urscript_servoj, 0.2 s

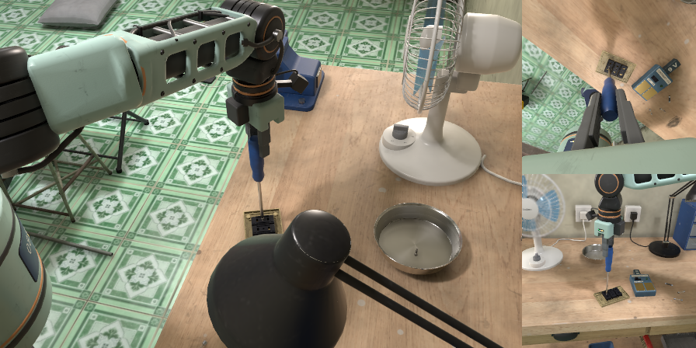R joints 64 65 77 97 -66 75 -160, 569 -182 182, 0 0 -100, 14 -99 0, 19. Torso joints 248. Camera 269 -782 775, 32 65 -69, 87 -49 -5
servoj([1.1114, 1.1406, 1.3357, 1.6975, -1.1603, 1.3109, -2.8008])
rq_move(195)
set_torso([0.248])

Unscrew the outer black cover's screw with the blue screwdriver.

servoj([1.1056, 1.1421, 1.3112, 1.6996, -1.1619, 1.2883, -2.7160])
rq_move(255)
